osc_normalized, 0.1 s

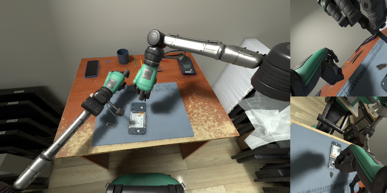R 463 -6 846, 9 7 -99, -93 35 -6, 0, tips 13 38 125, 21 48 122, 4 54 123, -9 33 67, -19 34 62. L 582 94 824, 73 -26 -63, -52 38 -76, 10, tips 17 -29 107, 18 -65 108, 6 -43 74, -10 -40 66, -21 -40 60. Base. Head 0 44. Camera 148 0 1258, 60 0 -80, 0 -100 0

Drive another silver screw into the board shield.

[0.002, 0.000, 0.000, 0.000, 0.000, 0.000, 0.99, 0.000, 0.000, 0.000, 0.000, 0.000, 0.000, 0.000, 0.000, 0.000, 0.000, 0.000, 0.000, 0.000, 0.000, 0.000, 0.000, 0.000, 0.000, 0.000, 0.000, 0.000, 0.78, 0.000, 0.000, 0.000, 0.000, 0.000, 0.000, 0.000, 0.000, 0.000, 0.000, 0.000, 0.000, 0.000, 0.000, 0.000, 0.000, 0.000, 0.000, 0.000, 0.000]
